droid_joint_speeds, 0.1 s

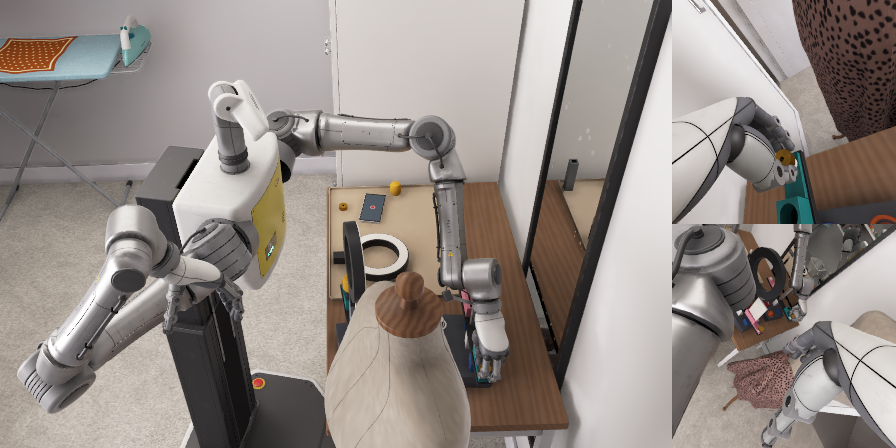R joints 125 146 -66 125 -46 113 158, 129 -427 570, -3 -23 -97, 76 63 -17, 104, tips 9 -10 133, 25 112 135, 7 113 135, -11 113 131. L joints 100 21 -122 87 77 -8 40, 656 -117 155, -3 0 -100, -43 90 1, 22, tips 15 -32 134, 26 -66 135, 7 -73 135, -11 -46 61. Torso joints 795. Base. Camera 588 -1190 1515, -19 73 -65, 98 22 -4

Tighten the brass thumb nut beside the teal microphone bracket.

[0.00, 0.00, 0.00, 0.01, 0.00, 0.00, 0.00, 0.00, 0.000, 0.000, 0.000, 0.000, 0.000, 0.000, 0.000, 0.000, 0.000, 0.000, 0.000, 0.000, -0.57, 0.22, 0.81, 0.20, -1.40, -1.26, 1.48, 0.78, 0.000, 0.000, 0.000, 0.000, 0.000, 0.000, 0.000, 0.000, 0.000, 0.000, 0.000, 0.000, 0.002, 0.000, 0.000, 0.00]
